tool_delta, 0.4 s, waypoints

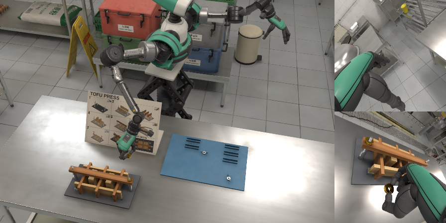R -194 1426 1160, 0 100 0, -68 0 -74, 10, tips 17 29 106, 18 64 108, 6 44 67, -10 42 59, -22 41 54. L 600 1055 1686, 0 100 0, -93 0 36, 96, tips 15 12 123, 21 -106 124, 4 -106 125, -13 -107 122, -28 -104 102. Base. Camera 2330, 0 69 72, 100 -1 0

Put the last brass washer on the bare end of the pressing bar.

R412639471500500518498t499501500i501497499m500500500r500500499l500500500 L500500500 B500500500
